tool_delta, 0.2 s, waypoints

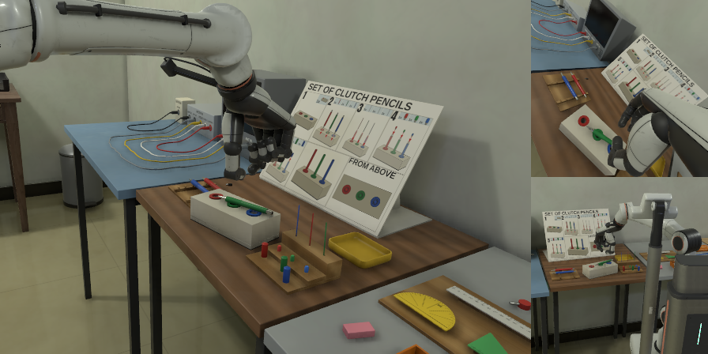R -17 272 799, 0 100 -1, 53 1 85, 10, tips 24 43 155, 25 88 157, 9 62 105, -14 57 94, -31 55 84. Camera 388, 2 32 95, 100 -6 0

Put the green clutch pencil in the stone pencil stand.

R499499513500501500497t500501500i500498499m500500500r500500500l500500500
